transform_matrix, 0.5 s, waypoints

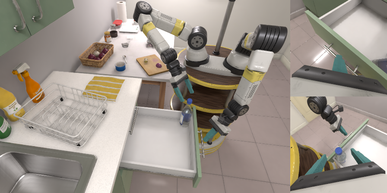R 421 -131 877, 24 56 -79, 92 -39 0, 93. L 573 35 711, 36 -40 -85, -75 -66 0, 0. Camera 1232 -96 1579, -69 -26 -68, -35 94 -1
right matrix: 0.307 0.921 0.240 0.421 0.727 -0.390 0.565 -0.131 0.614 0.001 -0.790 0.877; gripper: 0.093
left matrix: 0.562 -0.747 0.355 0.573 -0.633 -0.665 -0.397 0.035 0.533 -0.002 -0.846 0.711; gripper: 0.000

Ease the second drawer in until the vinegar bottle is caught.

right matrix: 0.307 0.922 0.238 0.390 0.726 -0.388 0.567 -0.180 0.615 -0.001 -0.788 0.897
left matrix: 0.562 -0.747 0.355 0.573 -0.633 -0.665 -0.396 0.035 0.532 -0.002 -0.847 0.711
